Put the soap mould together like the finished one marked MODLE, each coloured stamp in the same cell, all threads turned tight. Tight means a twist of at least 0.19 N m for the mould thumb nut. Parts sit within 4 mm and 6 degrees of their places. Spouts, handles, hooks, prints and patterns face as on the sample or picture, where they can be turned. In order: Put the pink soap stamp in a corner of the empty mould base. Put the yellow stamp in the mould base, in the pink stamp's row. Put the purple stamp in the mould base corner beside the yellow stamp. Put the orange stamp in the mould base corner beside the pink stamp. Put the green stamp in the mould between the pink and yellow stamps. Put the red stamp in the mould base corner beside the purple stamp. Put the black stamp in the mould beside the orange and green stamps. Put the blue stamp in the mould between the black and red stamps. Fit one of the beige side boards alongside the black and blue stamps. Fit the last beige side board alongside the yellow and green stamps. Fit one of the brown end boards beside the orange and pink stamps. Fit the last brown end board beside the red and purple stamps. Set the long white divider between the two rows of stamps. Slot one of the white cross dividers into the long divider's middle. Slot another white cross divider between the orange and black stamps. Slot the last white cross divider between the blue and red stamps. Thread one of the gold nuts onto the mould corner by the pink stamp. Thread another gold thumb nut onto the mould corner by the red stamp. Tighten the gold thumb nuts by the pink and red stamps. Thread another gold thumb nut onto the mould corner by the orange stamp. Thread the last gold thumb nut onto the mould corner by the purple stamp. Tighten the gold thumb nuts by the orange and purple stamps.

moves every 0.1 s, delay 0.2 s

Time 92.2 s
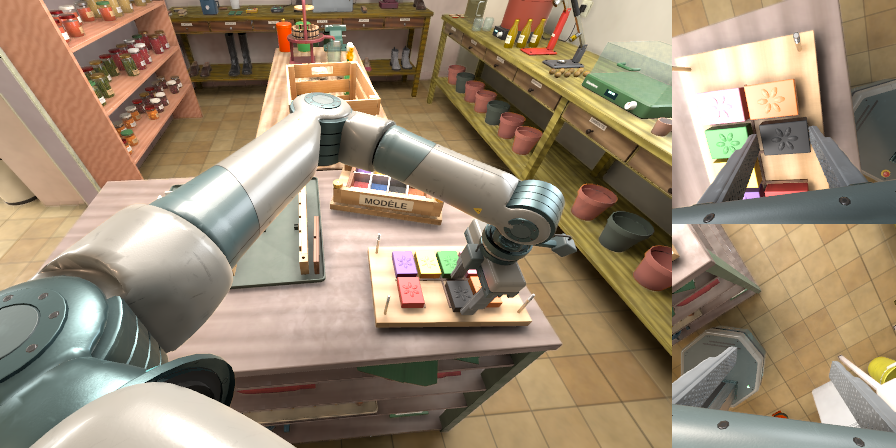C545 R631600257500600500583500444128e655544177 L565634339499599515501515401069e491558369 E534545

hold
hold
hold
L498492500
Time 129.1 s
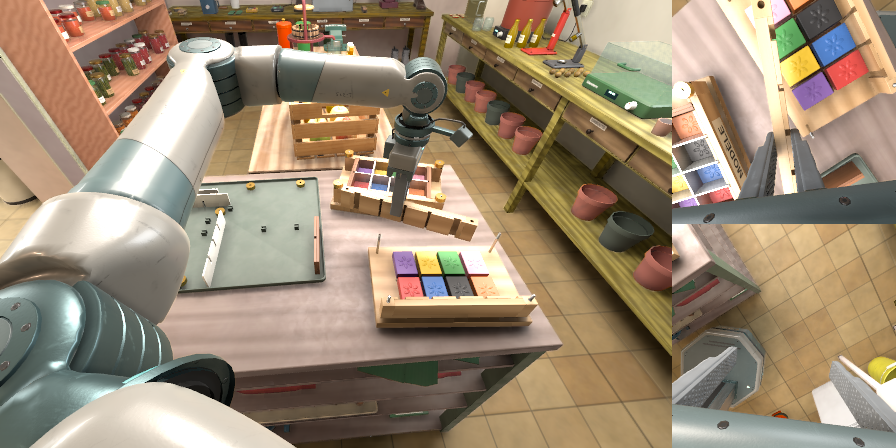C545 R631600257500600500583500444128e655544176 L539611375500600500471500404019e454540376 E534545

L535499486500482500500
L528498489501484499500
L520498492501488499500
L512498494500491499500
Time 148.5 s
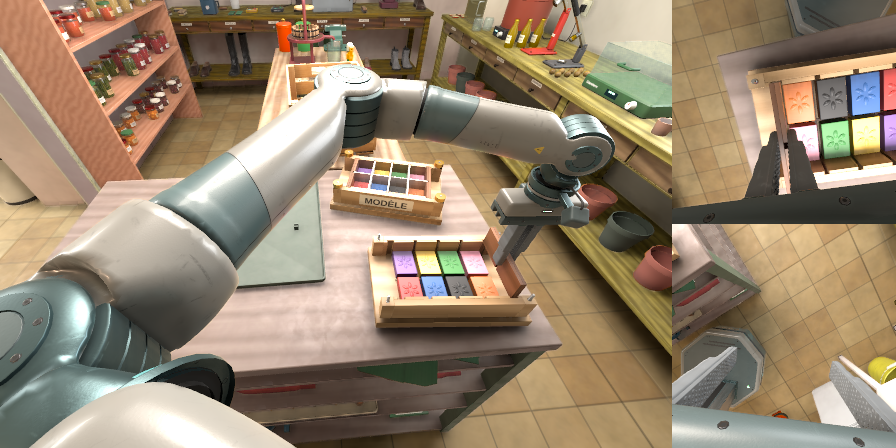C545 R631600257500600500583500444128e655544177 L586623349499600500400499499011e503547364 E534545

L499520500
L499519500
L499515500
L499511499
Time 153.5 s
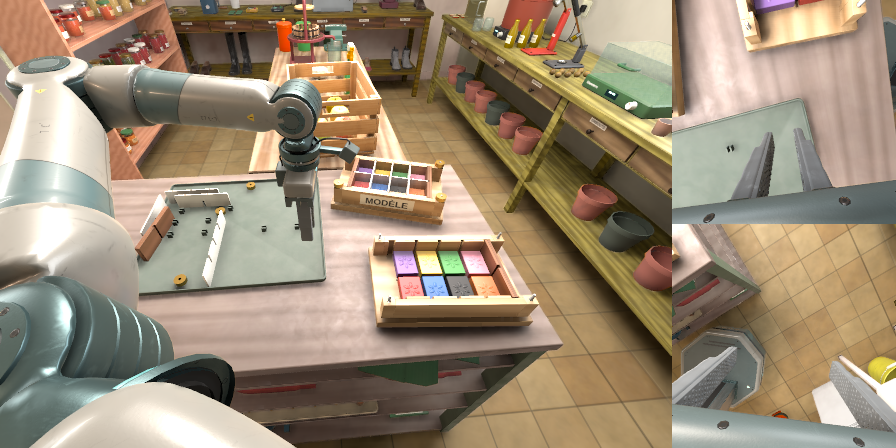C545 R631600257500600500583500444128e656544177 L484614362500600500498500400028e400543362 E534545

L447499506500478500500
L441499507500476500500
L441499507500475500500
L442499507500475500500
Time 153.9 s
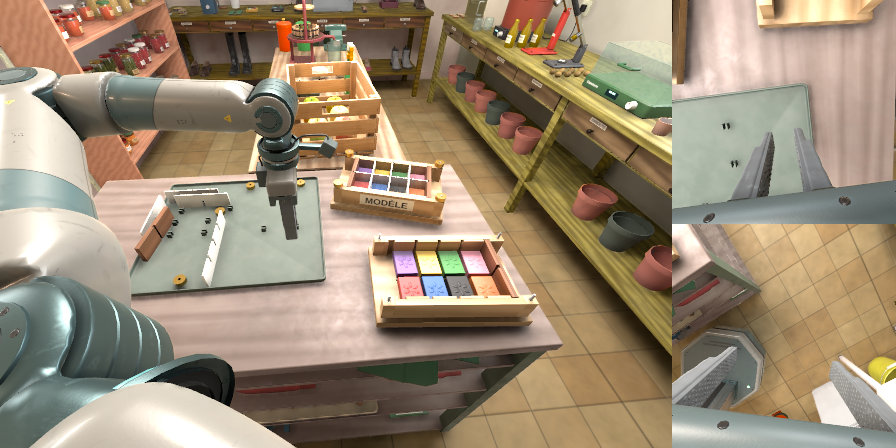C545 R631599257500600500583500444128e656544177 L471614364500600500518500402028e386546354 E534545

L443499507500475501500
L443499506500476501500
L442500506500475501500
L442500506500475500500
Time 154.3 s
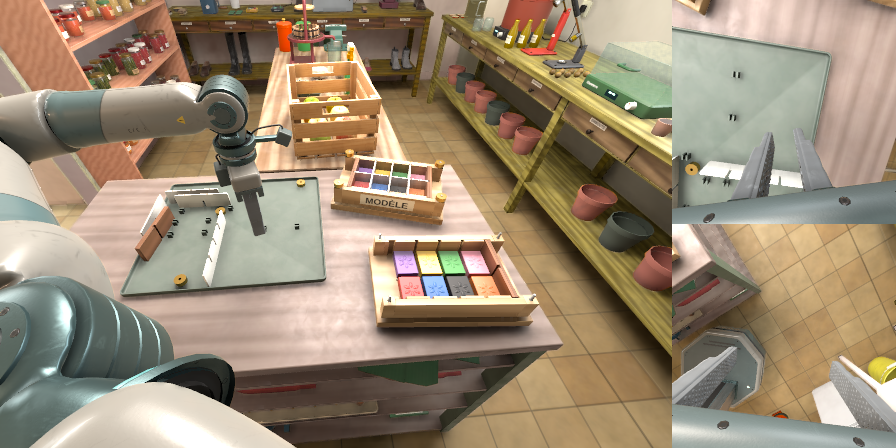C545 R632600257500600500583500444128e656544177 L450614367500600500548500412028e371550340 E534545

L442500507500475500500
L442499507500476501500e475514459
L442499507500476501500e477513461
L443499506500476501500e480515462
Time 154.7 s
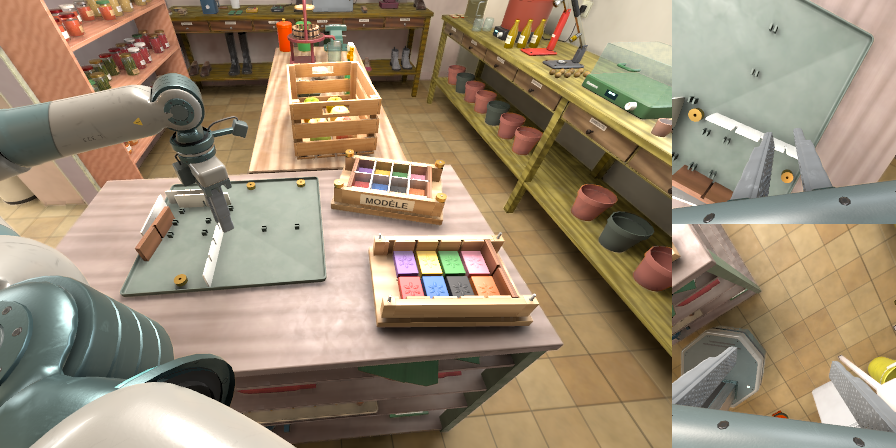C545 R632600258500600500583500444128e656544177 L433614369500600500568499427028e361554325 E534545

L442500506500475501500e483510465
L443499506501475501500e485511466
L442499506501475501500
L443499506500475500500
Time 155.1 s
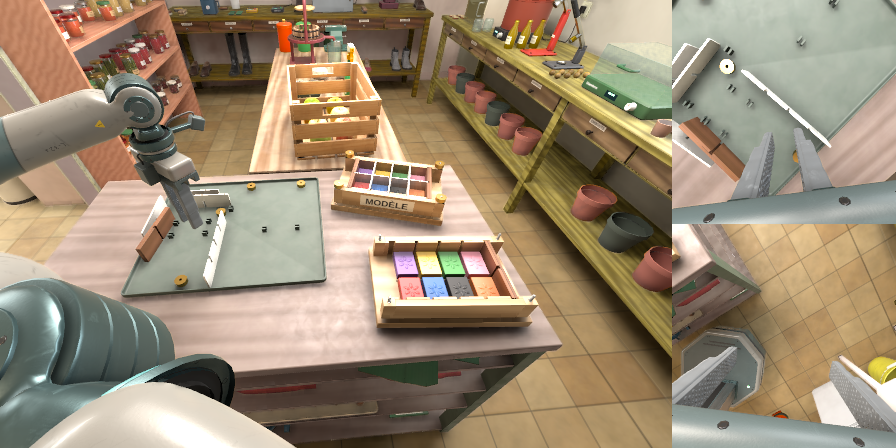C545 R632600258500600500583500444128e656544177 L414615372500600499586500449028e355559312 E534545

L441500507500476500500
L441502507500476501500
L446508506500479501500e494507480
L455516505501482501500
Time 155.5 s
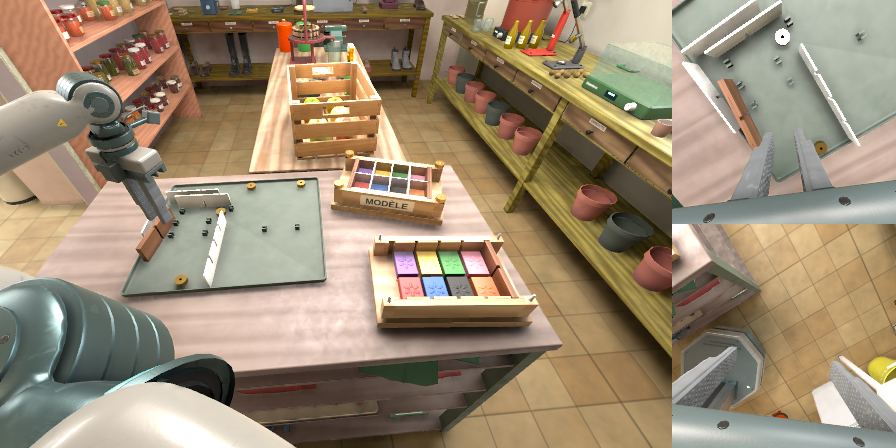C545 R632600258500600500583500444128e656544177 L395615374501600499597499475028e351561303 E534545

L470526503501487501500
L483533501501491501500
L493530500
L497523499
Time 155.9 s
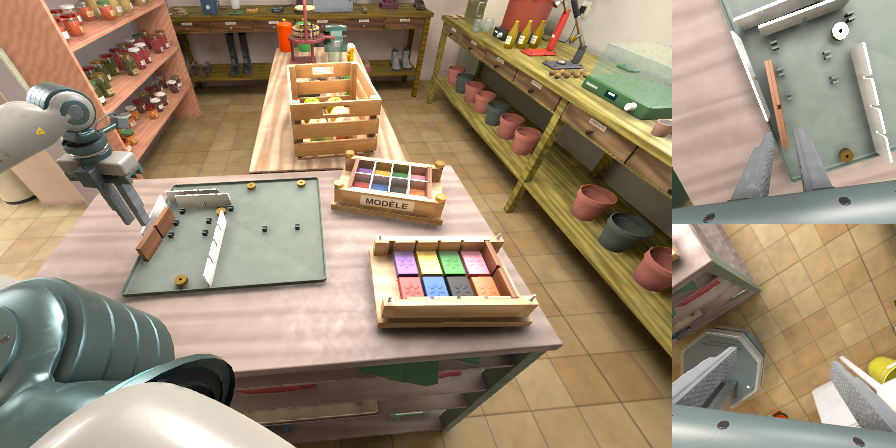C545 R632600258500600500583500444128e656544177 L383622376500600500600500492028e350562298 E534545

L499512499
hold
L500500499500500500500
hold
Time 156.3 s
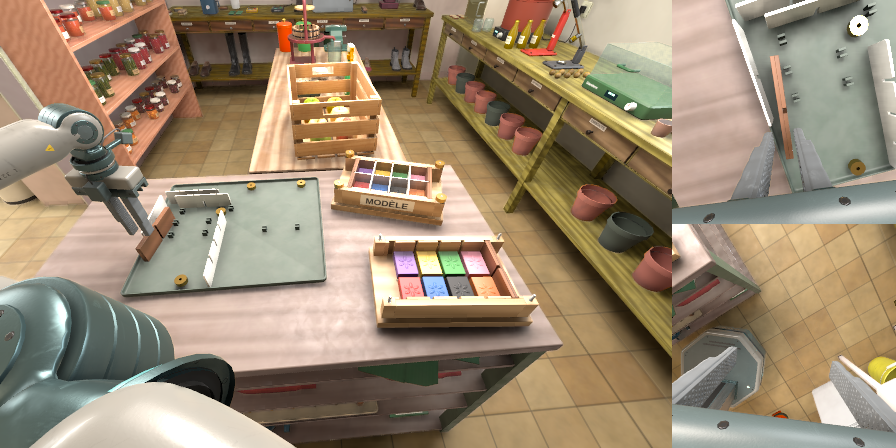C545 R632600258500600500583500444128e656544177 L382629376500600500600500494028e350562297 E534545

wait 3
L501499499
hold
hold
L501499499
hold
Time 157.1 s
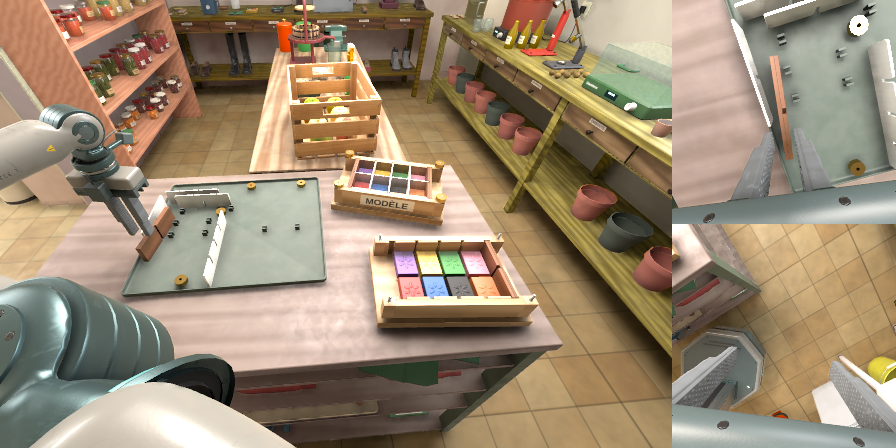C545 R632600258500600500583500444128e656544177 L383629376500600500600500494028e350562298 E534545

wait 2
L501504498
L501510497e500504499
L501518497e500504499
L501522498e500504499
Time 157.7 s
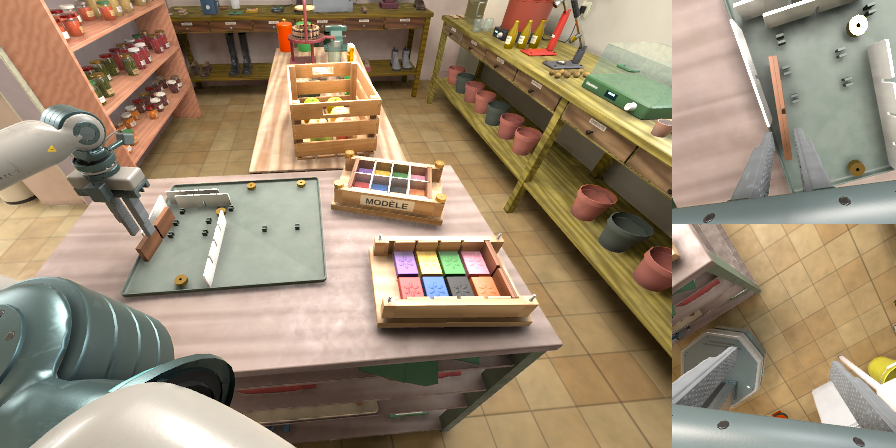C545 R632600258500600500583500444128e656544177 L383630376500600500600500494028e350562298 E534545

L500521499e501503502
L500516499
L500509499
L500504499
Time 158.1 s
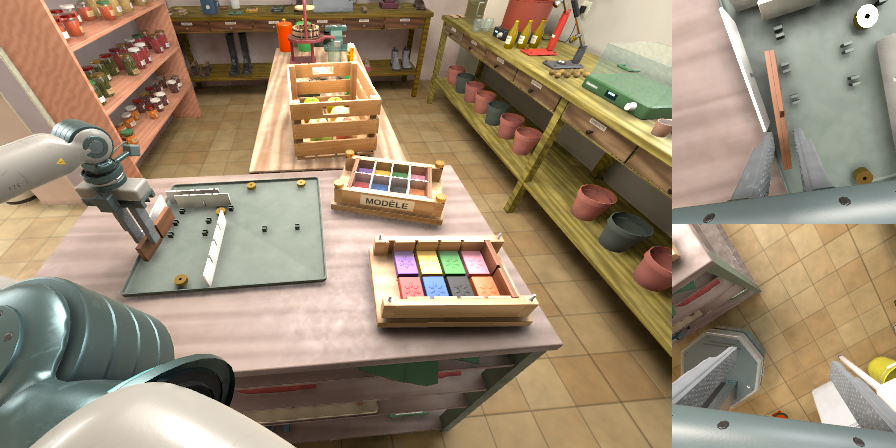C545 R632600258500600500583500444128e656544177 L383637375500600500600500494028e350563298 E534545

hold
L500499499500500500472
hold
hold
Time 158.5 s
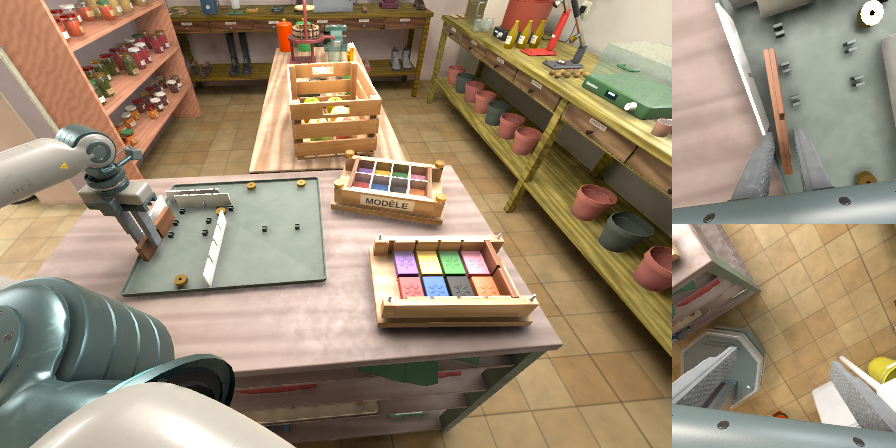C545 R632600258500600500583500444128e656544177 L383638375500600500600500494016e350564298 E534545

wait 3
L500493499
L500484499
L500468499
L502455498e500498501
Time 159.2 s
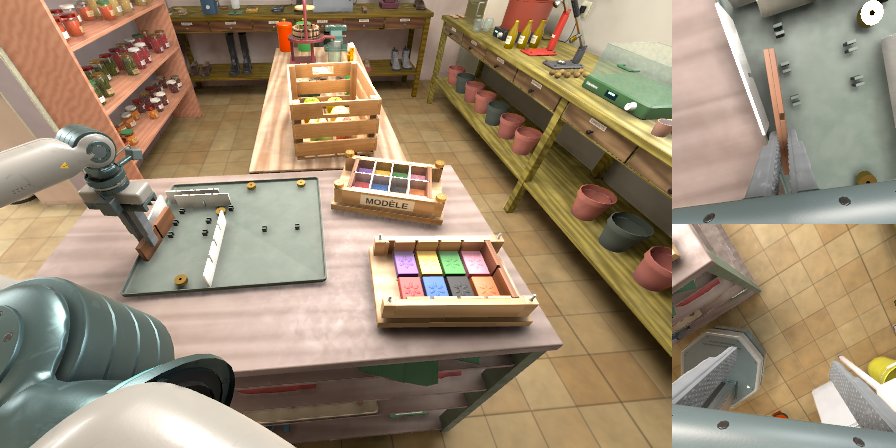C545 R632600258500600500583500444128e656544177 L383636375500600500600500494010e350563298 E534545

L510444496e501496505
L521443494e502497509
L538452490500499500500e504496515
L552465486e506494521
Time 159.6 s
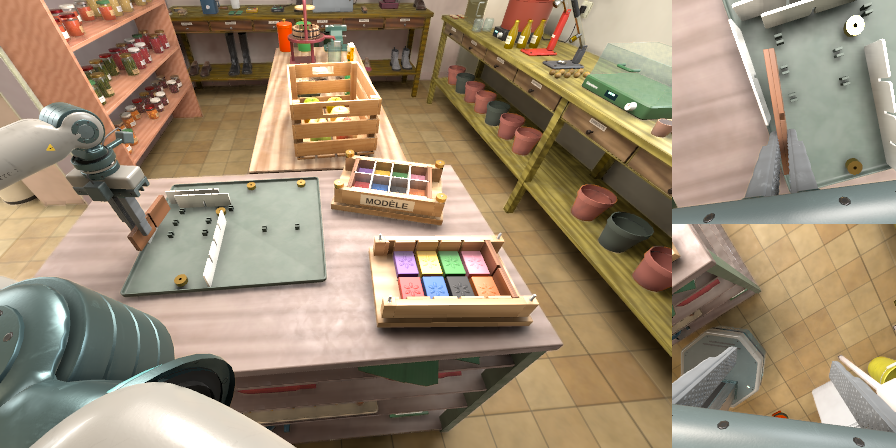C545 R632600258500600500583500444128e656544177 L385623375500600500600500494010e350562298 E534545

L563480483e507493524
L567489482e510491530
L570495482499499499500e513491535
L570498482e515490538
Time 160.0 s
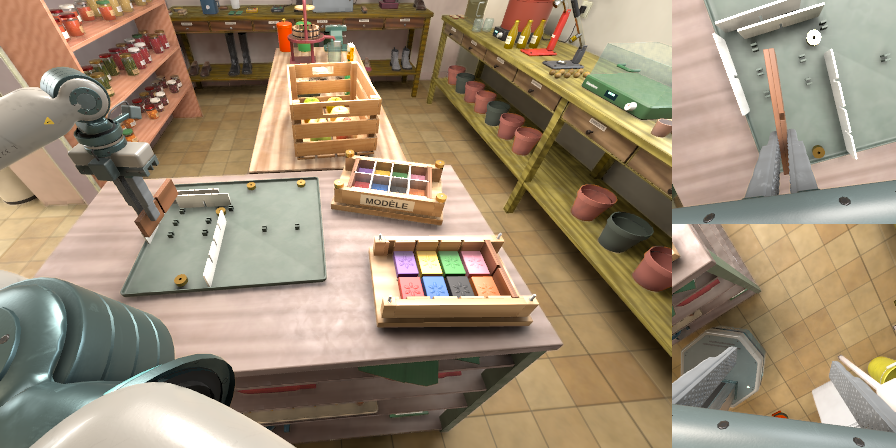C545 R632600258500600500583500444128e656544177 L401612371499600500600501495010e352560305 E534545

L570499482500499499500
L570500481500499499500
L571500481
L570500481
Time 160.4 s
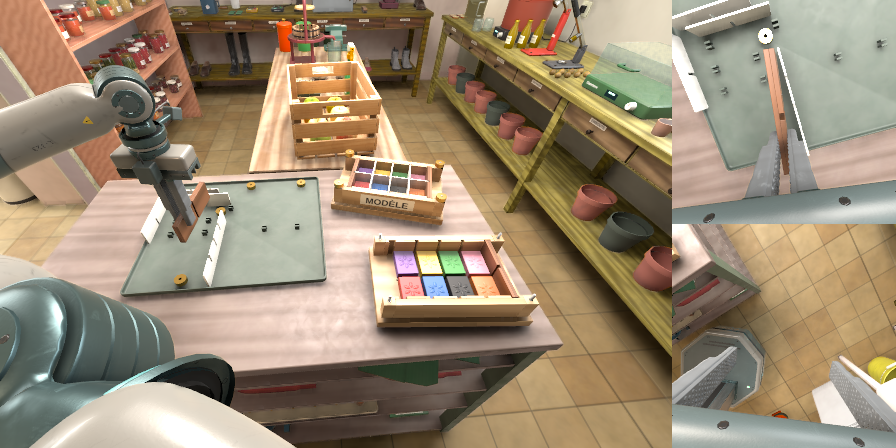C545 R632600258500600500583500444128e656544177 L424611366499600500600501496010e358556319 E534545

L570499482500499499500
L570499482
L570499482500499499500e550481557
L570500482499499499500e556480557
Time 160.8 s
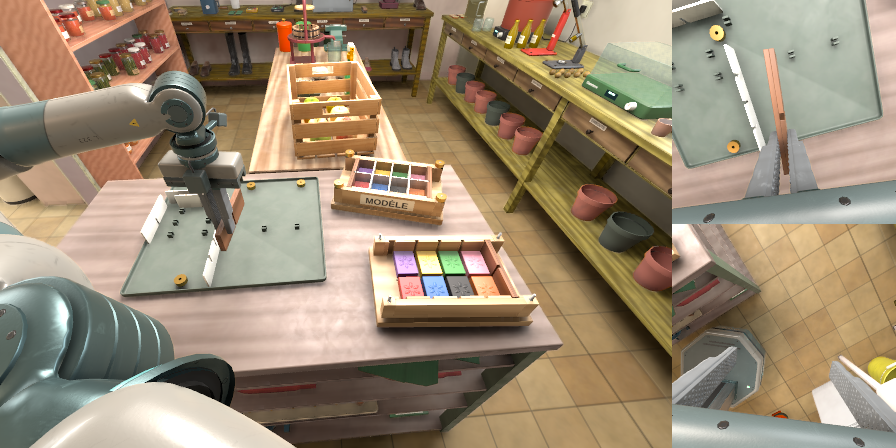C545 R632600258500600500583500444128e656544177 L450611359499600500600501497010e369551337 E534545

L570499482e562479555
L570499482500499499500
L569499481
L569499482500499499500
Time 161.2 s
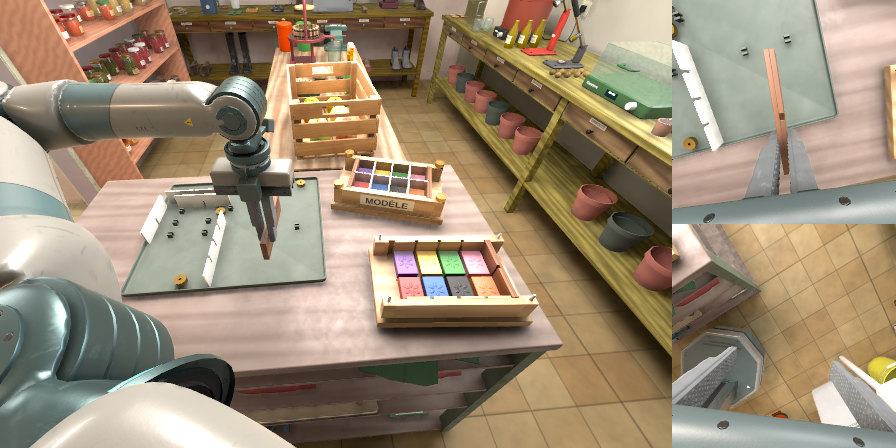C545 R632600257500600500583500444128e656544177 L470611355499600500600501498010e389544355 E534545

L569499482e578486538
L569499482500499499500e581485532
L569499482500499500500
L569499482500499499500
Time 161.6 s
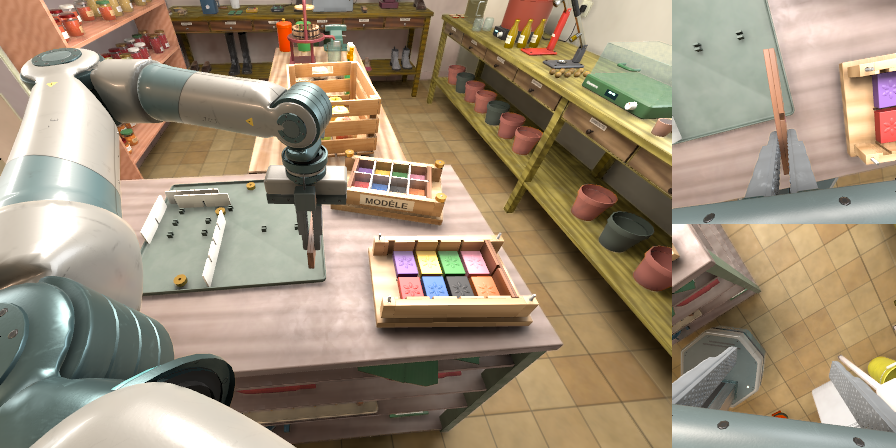C545 R631600257500600500583500444128e656544177 L493611349500600500600500499010e414539369 E534545

L568500482500499499500
L565502483500499499500
L556505485
L545508488500499499500e554501502
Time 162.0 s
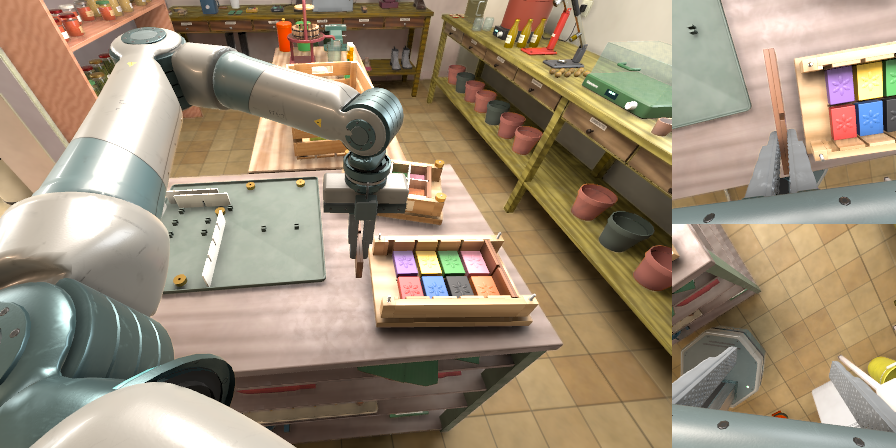C545 R631600257500600500583500444128e655544177 L516611343499600500600501500010e441536375 E534545

L530510492
L517509495
L507507498
L501503499
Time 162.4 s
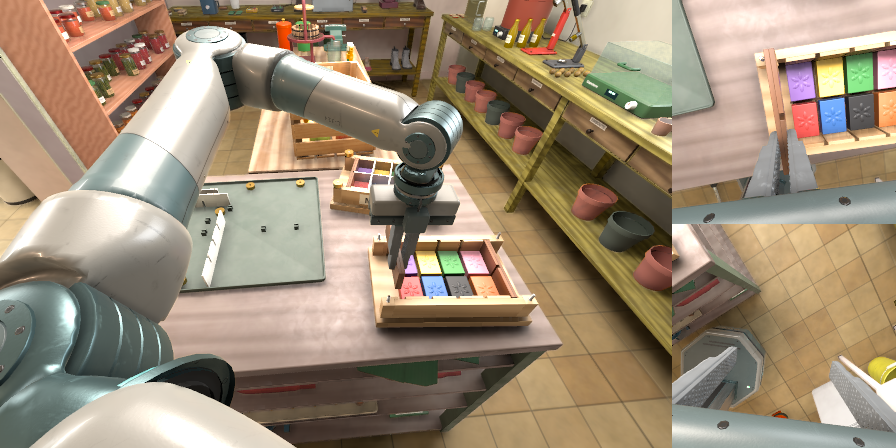C545 R631600257500600500583500444128e655544177 L530614340499600500600501501010e455537376 E534545

hold
hold
hold
hold
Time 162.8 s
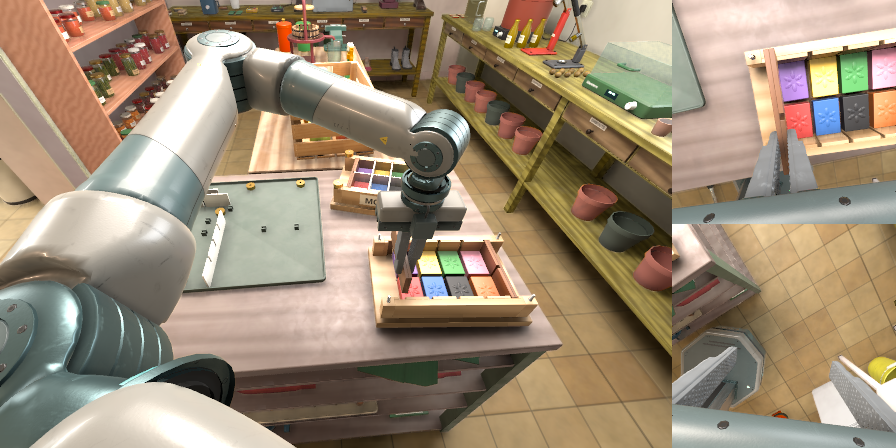C545 R631600257500600500583500444128e655544177 L532616339500600500600500501010e456538376 E534545

L498500500
L497500500
hold
hold
L498499500
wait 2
